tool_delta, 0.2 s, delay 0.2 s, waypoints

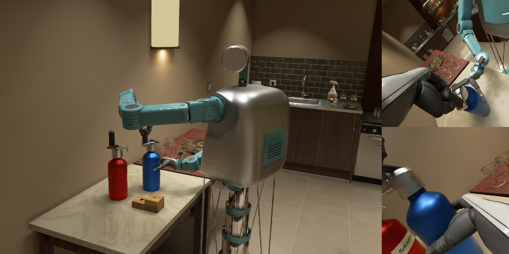R -189 684 1734, -89 24 -39, -40 0 92, 90, tips 16 -7 124, 21 99 126, 4 97 127. L -223 482 1701, 0 100 0, -55 0 -84, 19, tips 15 -29 124, 23 -65 125, 6 -63 124. Base. Camera 1668, 1 25 97, 100 -3 0

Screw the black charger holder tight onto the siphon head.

R496500499500500499486t498536502i499480503m500482499 L499499500500501555484t502474490i498515495m499510496 B500499500
